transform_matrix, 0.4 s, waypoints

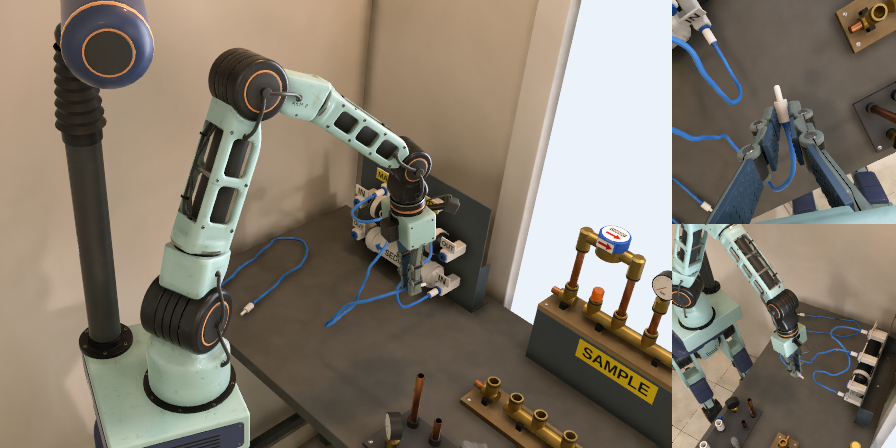R 490 110 206, 16 1 -99, 9 -100 1, 12. Base. Camera -206 -1016 1226, 35 75 -56, 92 -39 6
matrix: 0.984 0.085 0.159 0.490 0.085 -0.996 0.007 0.110 0.159 0.007 -0.987 0.206; gripper: 0.012
base: 0.000 0.000 0.000

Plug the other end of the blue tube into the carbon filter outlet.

matrix: 0.935 0.314 0.166 0.554 0.310 -0.949 0.051 0.159 0.174 0.004 -0.985 0.176; gripper: 0.000
